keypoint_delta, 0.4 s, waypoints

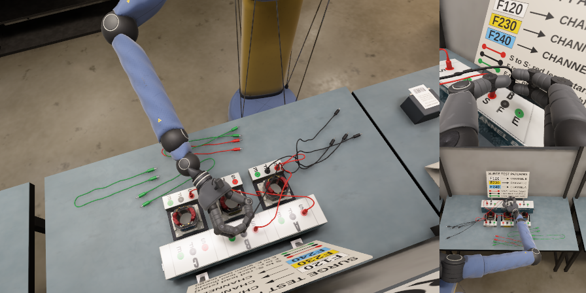R 36 820 153, 66 13 -74, -71 -21 -67, 3, tips 0 -15 159, 15 8 160, -15 12 161. Base. Camera 992, -4 89 46, 100 5 0

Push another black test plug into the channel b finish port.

R503533499494492492498501498t500510494i500493496m500491495 B500500500
